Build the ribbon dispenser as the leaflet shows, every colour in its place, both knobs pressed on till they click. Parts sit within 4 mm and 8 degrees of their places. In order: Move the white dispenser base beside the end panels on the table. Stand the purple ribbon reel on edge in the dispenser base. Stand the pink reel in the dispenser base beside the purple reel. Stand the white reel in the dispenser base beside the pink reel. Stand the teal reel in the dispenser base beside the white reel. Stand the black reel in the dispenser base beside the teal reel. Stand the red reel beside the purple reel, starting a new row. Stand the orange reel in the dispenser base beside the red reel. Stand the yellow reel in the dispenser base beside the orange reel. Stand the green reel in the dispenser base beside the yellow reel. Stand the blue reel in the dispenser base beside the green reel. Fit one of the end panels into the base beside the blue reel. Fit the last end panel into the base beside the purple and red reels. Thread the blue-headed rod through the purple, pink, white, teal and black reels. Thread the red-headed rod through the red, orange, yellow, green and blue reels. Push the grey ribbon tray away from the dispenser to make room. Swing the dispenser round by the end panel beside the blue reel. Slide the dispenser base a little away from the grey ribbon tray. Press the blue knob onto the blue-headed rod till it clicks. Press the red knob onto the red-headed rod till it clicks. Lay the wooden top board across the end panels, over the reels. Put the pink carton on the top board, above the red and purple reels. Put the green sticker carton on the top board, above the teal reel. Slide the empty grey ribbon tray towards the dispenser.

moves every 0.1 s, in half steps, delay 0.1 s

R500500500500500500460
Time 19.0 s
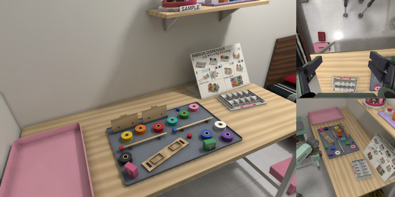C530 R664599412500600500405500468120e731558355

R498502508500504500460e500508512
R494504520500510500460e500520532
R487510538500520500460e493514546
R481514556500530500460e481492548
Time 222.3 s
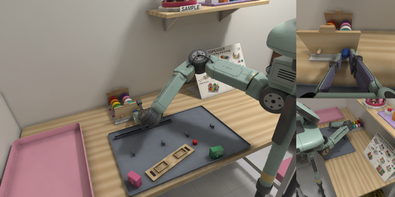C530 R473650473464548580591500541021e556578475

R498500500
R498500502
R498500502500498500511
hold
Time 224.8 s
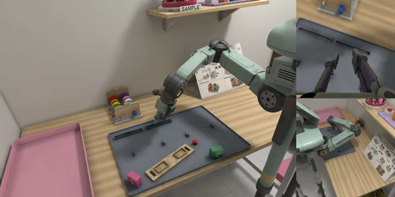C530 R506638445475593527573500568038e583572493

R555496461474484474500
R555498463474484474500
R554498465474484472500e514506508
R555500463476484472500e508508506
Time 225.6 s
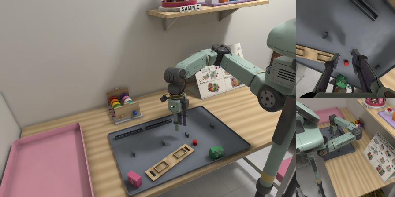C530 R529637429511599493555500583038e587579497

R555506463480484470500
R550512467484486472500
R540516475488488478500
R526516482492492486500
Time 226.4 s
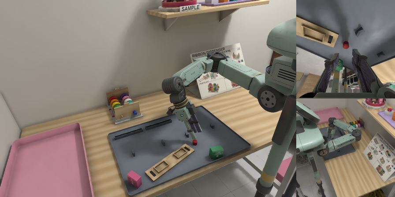C530 R543641420538591482543500590038e583588496

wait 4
R498500502
hold
hold
hold
R500508500
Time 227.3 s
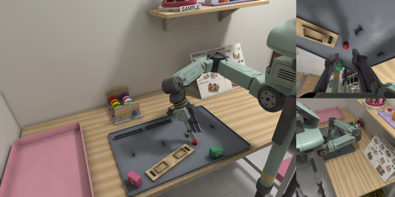C530 R543642420538591482543500590038e583588496

R502516500
R504528500
R506538502
R506540500
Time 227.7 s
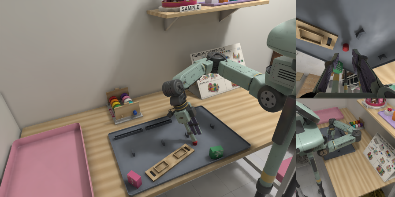C530 R544646420538591482543500590038e583589497

R504534498498500500500
R504524498
R502516500
hold
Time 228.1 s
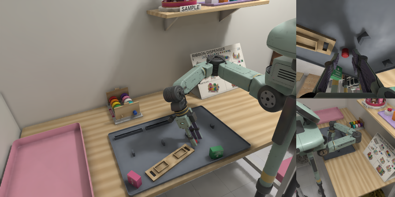C530 R545652420538590481543500590038e584593497

R500502498
R500500498500500500472
hold
hold
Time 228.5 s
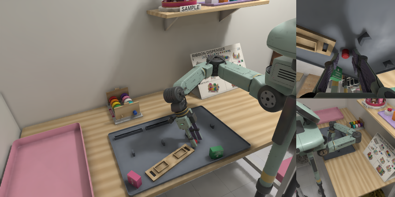C530 R545653420538590481543500590037e584594497

hold
hold
hold
hold
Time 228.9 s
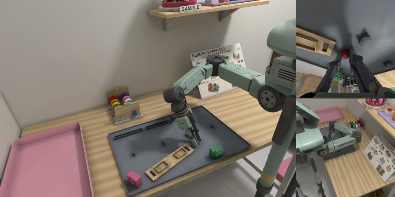C530 R545653420538590481543500590022e583594497

hold
hold
hold
R500486500
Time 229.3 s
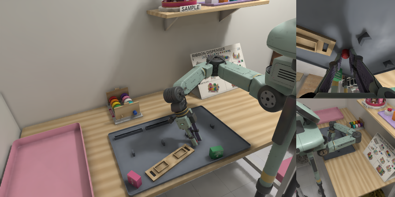C530 R545653420538590481543500590021e583594497

R500472502
R494452504502502502500e502480500
R486442508506504506500
R466452514510508514500
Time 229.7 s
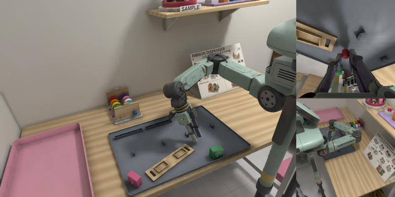C530 R544646421537591482544500590021e584591497

R448468521514512522500
R436486527516514528500
R430494531518516532500
R430498531520516532500
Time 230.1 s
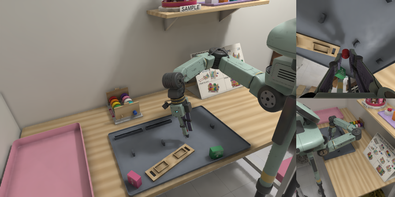C530 R533640425520597489552499585021e584583496

R430498531522516532500
R430500531524518530500
R430500531524518530500
R430500531524516530500e482480486
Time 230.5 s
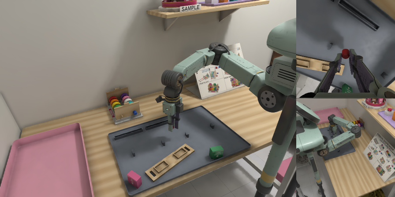C530 R518639432498600503562499578021e583577495

R428500533524516528500
R430502533526516528500
R432504533528516526500
R430506533530516526500
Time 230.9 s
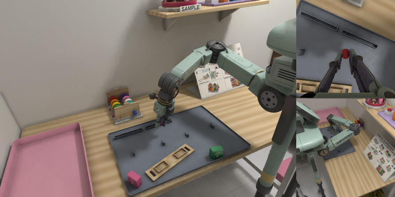C530 R503640438479595521571500570021e579572491

R430506531528516526500
R430506531530516526500
R430508533530516524500
R430510533530518522500
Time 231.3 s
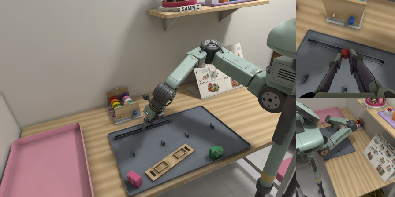C530 R488641445467584543579500561021e570569484

R432512531530518520500
R432512531534516520500
R434514531534516520500
R434516531534516518500
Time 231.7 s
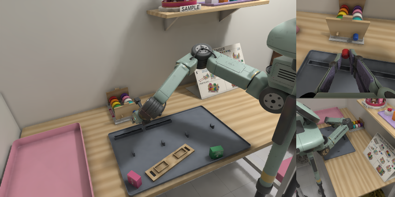C530 R473643452463567564586499551021e558571474

R436518531532514516500
R442522527528512514500
R456526525524510512500
R474524520514506506500
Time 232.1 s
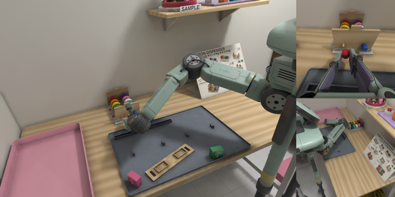C530 R460647458464547580591500541021e547579463

R488520514506502502500
R496510506
R500506502
hold
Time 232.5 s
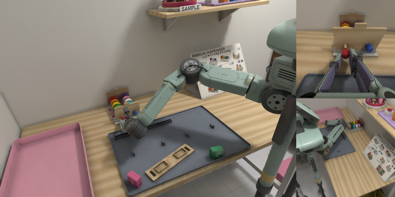C530 R458650460464543583592500540021e544583459

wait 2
R500500500498500500500
R498498498494498498500
R498498498492498498500
R498498498492498498500
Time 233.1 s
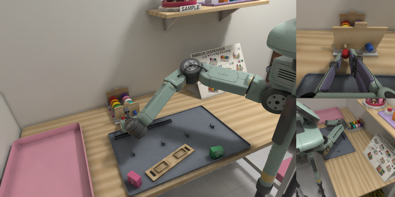C530 R458650460464545582592500540021e544583460

hold
hold
hold
R500498504
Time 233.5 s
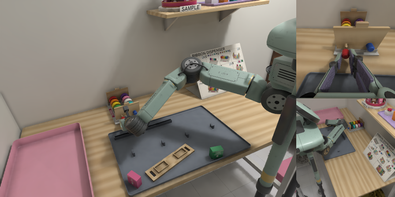C530 R458650460464548580591500541021e545583461

R498498506
R496498510500498498500
R494500512
R494500514
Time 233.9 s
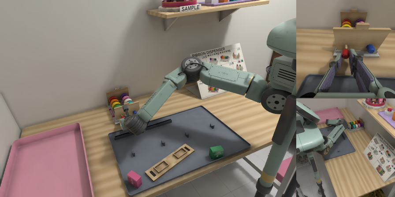C530 R457649461464548580591500542021e545582461

R494500514
R496500510
R498500506
hold
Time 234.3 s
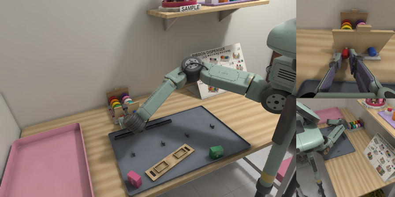C530 R456649464464548580591500542021e546583462

hold
hold
R498500504
R498500506
R496500512
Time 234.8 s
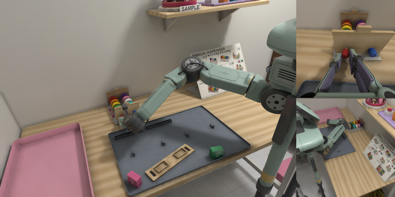C530 R456649464464548580591500542021e546583462

R494500514
R494500516
R494500516
R494500516
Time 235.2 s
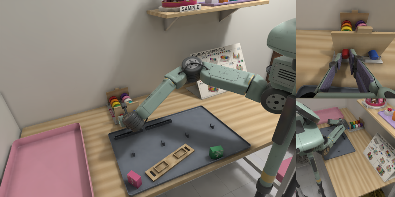C530 R455649466464548580591500542021e546583463

R494500516
R494500514
R496500510
R498500506
R500500500
R502500494
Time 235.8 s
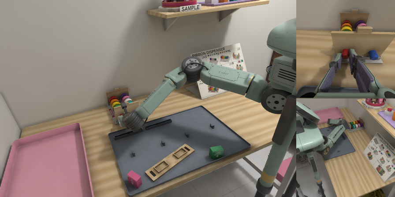C530 R455649467464548580591500542021e546583463

R506500490
R506500488
hold
R502500492498500500500
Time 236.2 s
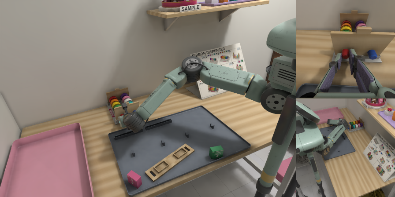C530 R455649466464548580591500542021e546583463

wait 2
R500500494
R498500498
R498500500
R498500502500500500511
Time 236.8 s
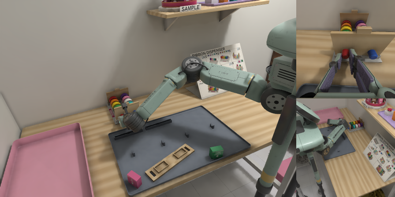C530 R455649466464548580591500542021e546583463

R498500504
hold
hold
R500500500
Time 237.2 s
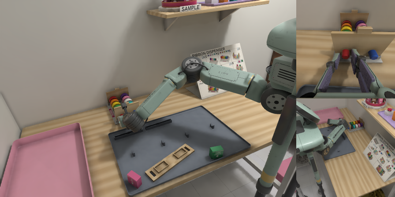C530 R455649466464548580591500542032e546583463

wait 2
R504500492
R508498482
R514490468498498500500
R521482460498494498518e506474500
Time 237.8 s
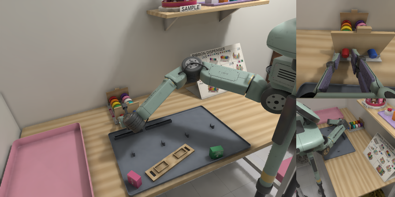C530 R456649465464548580591500542032e546583463

R529476460494486496500
R535474460492478494500
R541476463488472494500
R543482463486466492500
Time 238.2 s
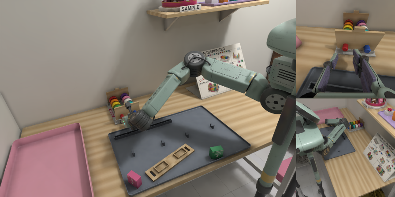C530 R461644456457552574586500550047e549576466

R545486463486464490500
R545488461488464488500e555478551
R545488461488464488500e557496555
R545488463488462488500e559500553
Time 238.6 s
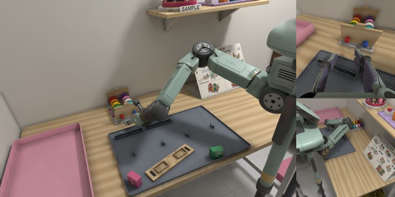C530 R471641448445561557571500570050e560569476

R545490463490464486500e555514551
R545490463490464486500e553516545
R545492461490464486500e553506539
R545492463492464486500
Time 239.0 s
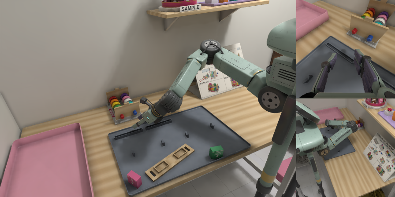C530 R481639440439570536550500587050e572571486

R547492461494462484500
R545494463494464484500
R545496463496464484500
R547496463496464484500
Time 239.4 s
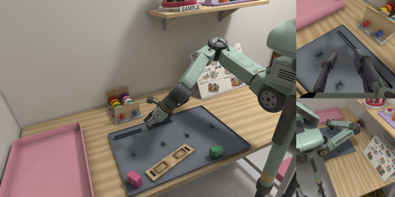C530 R491637431440579514523499597050e583568492

R547496463496464484500
R547498463498464484500
R545498463500464484500
R547500463500464484500
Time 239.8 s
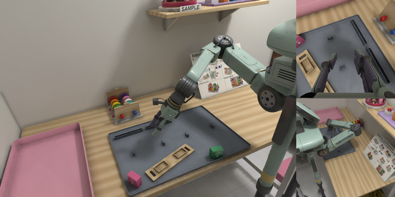C530 R500636424447585500499499600050e588567494

R547500463502464482500
R546502465502464482500
R547504463504464484500
R549506463504464484500
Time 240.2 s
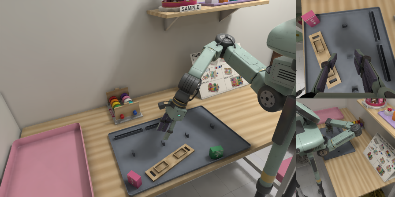C530 R510636416459590489473499596050e589567494

R549506463506464484500
R546506465506464486500
R540510469506468488500
R534516474506474488500
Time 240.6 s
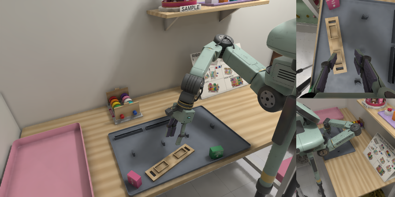C530 R520637409472595484449499586050e587567493

R522518482504484492500
R512516492502492496500
hold
hold
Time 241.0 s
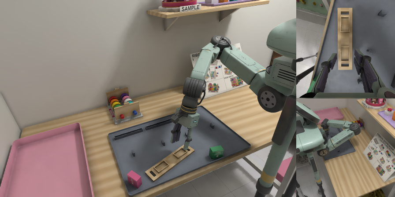C530 R526641405480597484438500578050e583568492

R500500498
hold
hold
hold
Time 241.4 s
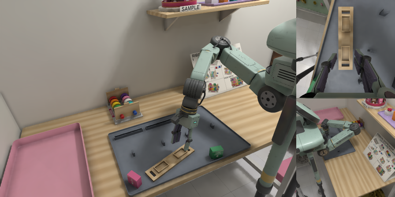C530 R526641405480597484438500578050e583568492

R498506500
R498514500
R498526498
R500532498
R500534498
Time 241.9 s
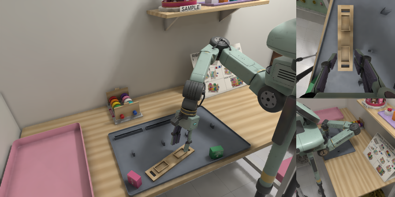C530 R526644404480597484438500578050e582569492

R500530500
R500522500
R500514500
hold
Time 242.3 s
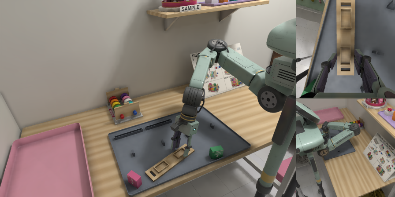C530 R526650404480597484438500578050e580572492

hold
R500500500500500500473
hold
hold
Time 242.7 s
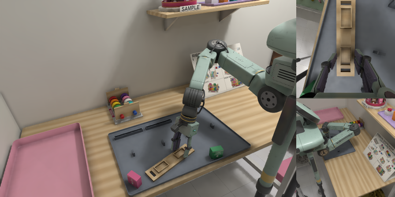C530 R526651404480597484438500578049e580572492

hold
hold
hold
hold
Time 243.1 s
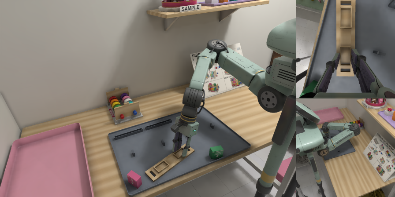C530 R526651404480597484438500578033e580572492

hold
hold
hold
R500488500
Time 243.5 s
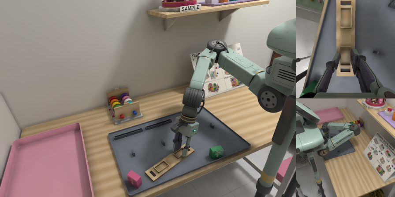C530 R526651404480597484438500578033e580572492

R498472500
R494456506500504500500
R488446516500510500500
R474448532500522500500
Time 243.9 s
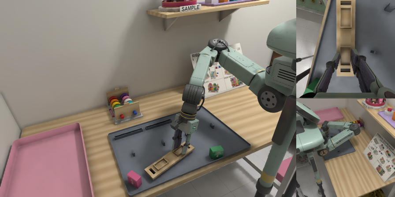C530 R525646405480597484438500579033e581570492

R459454545500530500500e518494508
R453464555500536500500e512512510
R449468559500540500500e510508508
R449472559500540502500
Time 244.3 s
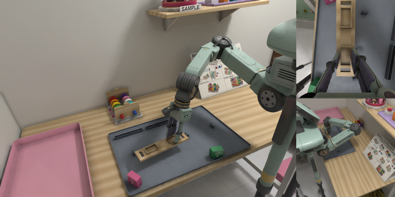C530 R518636413477597488455500589033e585568493

R447472559502540502500
R447472561502540502500e498490496
R449474559500538500500e492514502
R449474559500540500500e488514500
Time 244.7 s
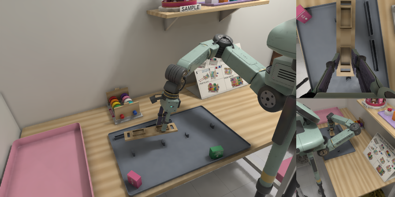C530 R507630426475597496483500599033e586566493

R449474559502540500500
R449472559502540502500
R449474561502540502500
R449474561500540502500
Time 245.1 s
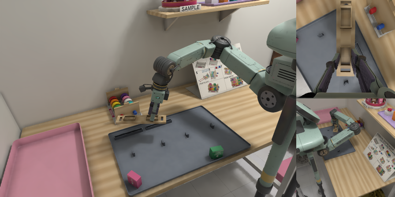C530 R496625438475597503512500599033e583567491

R447474561500540502500e474504488
R449478559502540502500e468520490
R449482559502540500500e466514486
R449488559502538500500
